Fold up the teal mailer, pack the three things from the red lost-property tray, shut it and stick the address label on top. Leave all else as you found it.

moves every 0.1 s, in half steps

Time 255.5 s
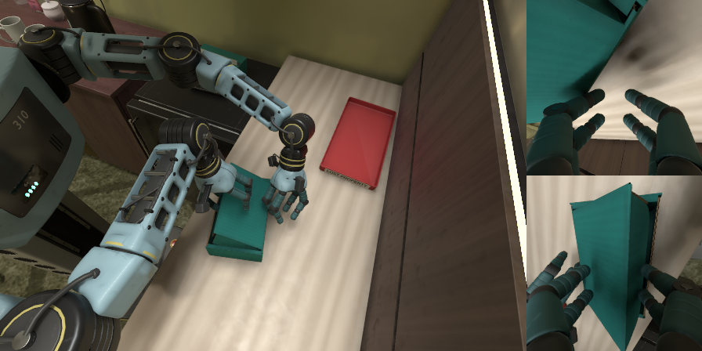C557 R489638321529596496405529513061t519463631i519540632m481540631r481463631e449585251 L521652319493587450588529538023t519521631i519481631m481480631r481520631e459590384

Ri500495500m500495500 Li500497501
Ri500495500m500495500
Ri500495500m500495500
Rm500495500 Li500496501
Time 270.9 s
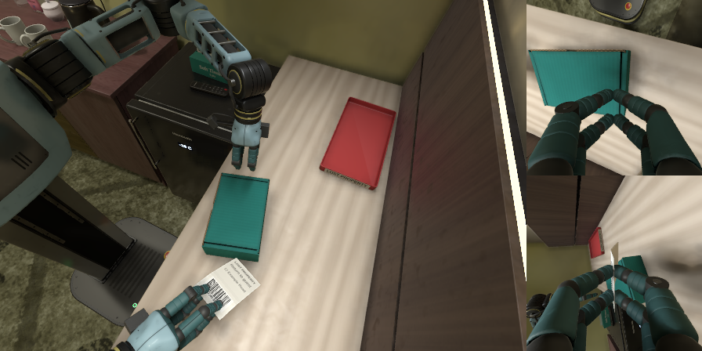C557 R482628265566543561470590468000t519494629i519504630m481504629r481494630e382565212 L496634345497597476514524596000t519505631i519492630m481493630r481506630e448577416

R521504611500454503500e578522556
R521504611499454502500e578526563
R520504613499454502500e576532569
R522504614499454502500e575540578
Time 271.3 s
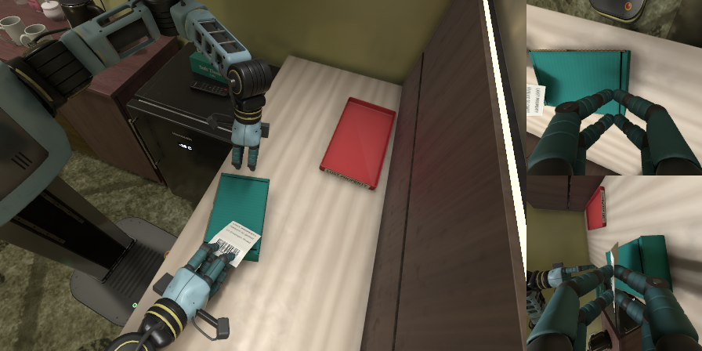C557 R486629288542545578480589459000t519494629i519504630m481504629r481494630e396569222 L496634345497597476514524596000t519505631i519492631m481493630r481506630e448577416

R523502612499454502500e574548589
R521502608499456502500e569556596
R520502600499460502500e560562602
R515502582499468502500e549562596
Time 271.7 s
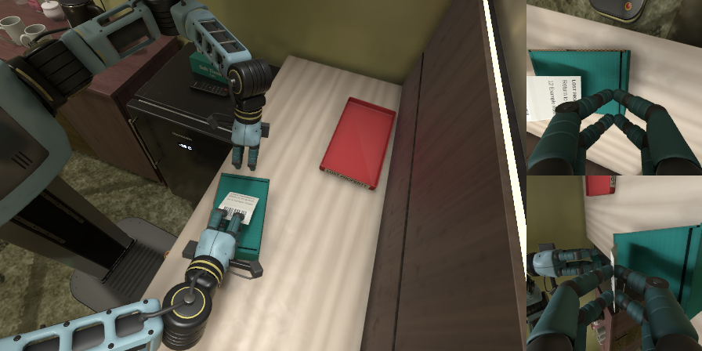C557 R490629305522547586489589455000t519494629i519504630m481504629r481494630e408577238 L496634345497597476514524596000t519505631i519492631m481493630r481506630e448577416

R510502559500476500500e532556579
R503498534
hold
hold
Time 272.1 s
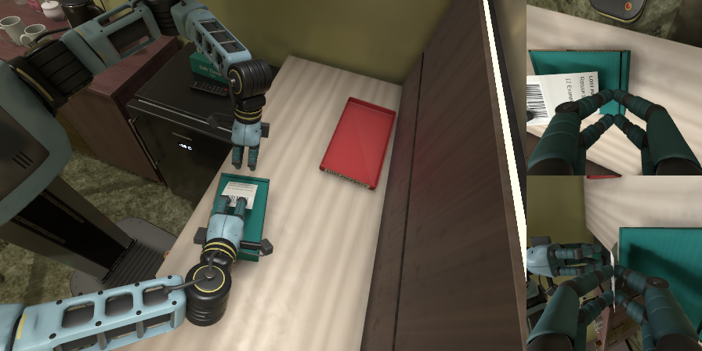C557 R491630313512547588494588454000t519494629i519504630m481504629r481494630e412584248 L496634345497597476514524596000t519505631i519492631m481493630r481506630e448577416

R497498498
hold
R498502499 L497500498
R497512498497500500500 L497502488t500499499
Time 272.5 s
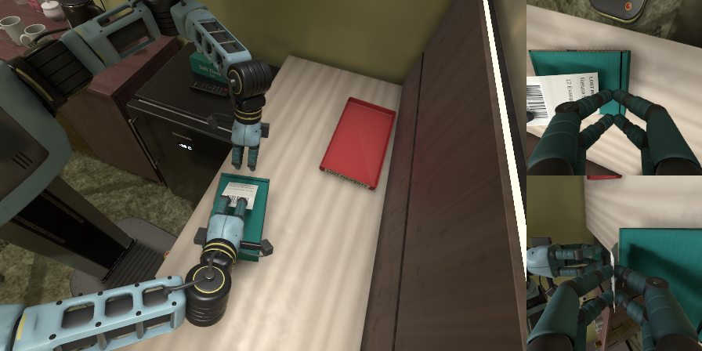C557 R491630313512547588494588454000t519494629i519504630m481504629r481494630e412584248 L496634345496597476514524596000t519505631i519492631m481493630r481506630e448577416

R496524495494500501500e504522508 L493506475
R497534493492500501500e505528511 L490508466
R497536493492500501500 L490508463500498500500t500498499
R496538495492500501500 L492506467
